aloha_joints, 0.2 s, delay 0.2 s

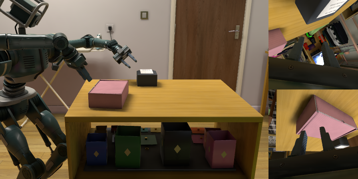R joints 120 40 -112 90 -56 57 -24, 544 -110 154, 25 49 -84, -91 41 -3, 31. L joints 116 89 -114 116 -102 28 -30, 528 360 135, 85 -30 -43, 52 57 64, 42. Torso joints 277. Base. Camera 1315 -1122 483, -44 85 -29, 89 46 0
[2.027, 1.558, -1.985, 2.023, -1.787, 0.495, -0.519, 0.38, 2.092, 0.698, -1.952, 1.579, -0.982, 0.994, -0.420, 0.28, 0.277, 0.000, 0.000, 0.000]

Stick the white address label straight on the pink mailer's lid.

[1.998, 1.580, -1.981, 1.829, -1.124, 0.476, -1.516, 0.38, 2.092, 0.698, -1.952, 1.579, -0.982, 0.994, -0.420, 0.28, 0.277, 0.000, 0.000, 0.000]
